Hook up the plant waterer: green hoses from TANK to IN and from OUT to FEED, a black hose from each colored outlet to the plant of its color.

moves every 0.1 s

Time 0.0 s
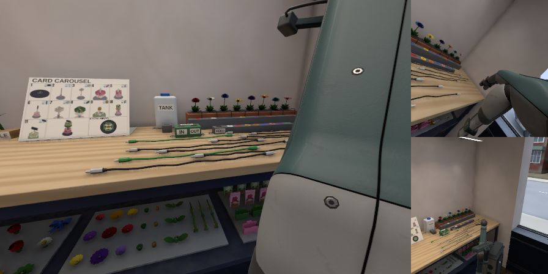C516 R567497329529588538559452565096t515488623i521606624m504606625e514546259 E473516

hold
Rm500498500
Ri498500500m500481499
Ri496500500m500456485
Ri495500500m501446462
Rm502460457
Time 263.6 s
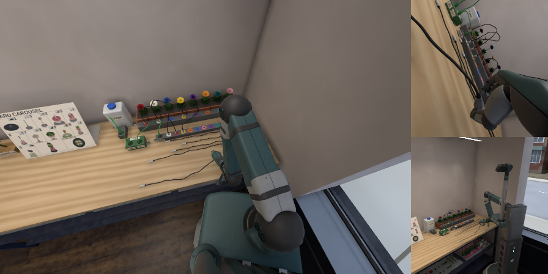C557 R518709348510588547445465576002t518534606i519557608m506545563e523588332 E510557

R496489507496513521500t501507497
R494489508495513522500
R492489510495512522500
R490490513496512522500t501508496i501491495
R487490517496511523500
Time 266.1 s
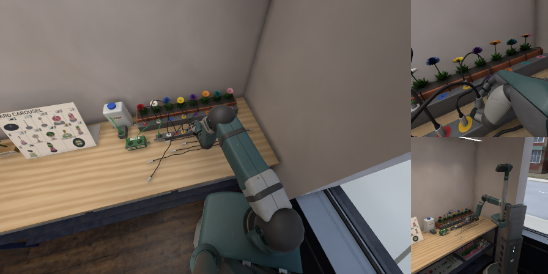C557 R471705402423553536540495592001t518534606i519557608m506545563e513598331 E510557

R501505501491503502500t502515492i503484489
R501507501
R500507500498501500500
R500507500499500500500
R500507500
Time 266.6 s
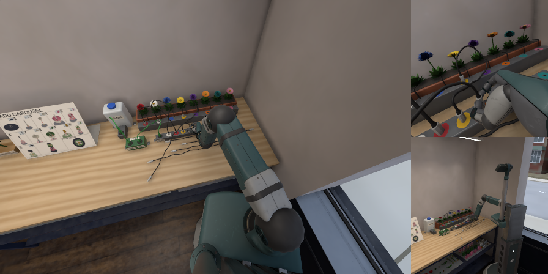C557 R471709403423554534542503591001t517535605i519557607m506545563e513599331 E510557

R500507499
R501509498
hold
R501508498
hold
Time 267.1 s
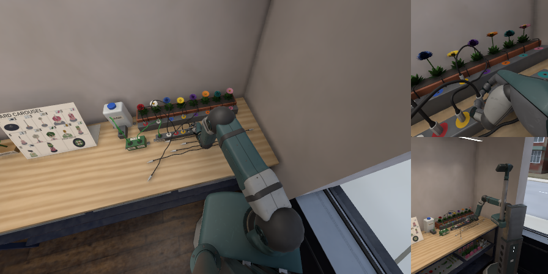C557 R471710403423554534542502591001t519535605i519557607m506545563e513601332 E510557

hold
R500500498
R500493498
R500489500
R500488501
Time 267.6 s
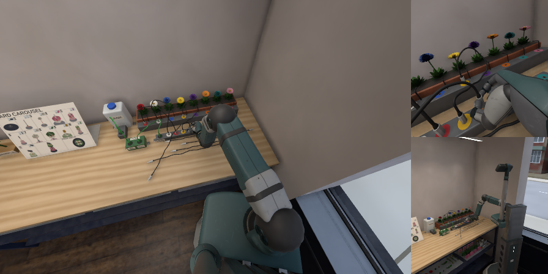C557 R471706403423554534542503591001t518535605i519557607m506545563e514597331 E510557

R500493500
R500497500
hold
hold
hold
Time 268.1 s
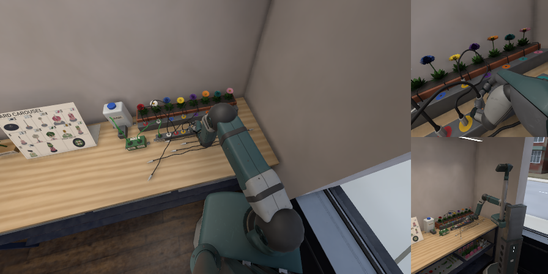C557 R471705403423554534542503591001t518535605i519557607m506545563e514596330 E510557

hold
R500502500503500501500
R500503500506500502500
R499502500507500503500
R499503500507500502500
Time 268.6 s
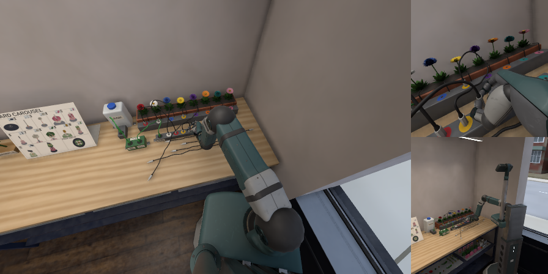C557 R471706403421549538541497591001t518535605i519557607m506545563e513600331 E510557

R500505500
R500507500501500501500t502514494
R500507500
R500507499
R500507499
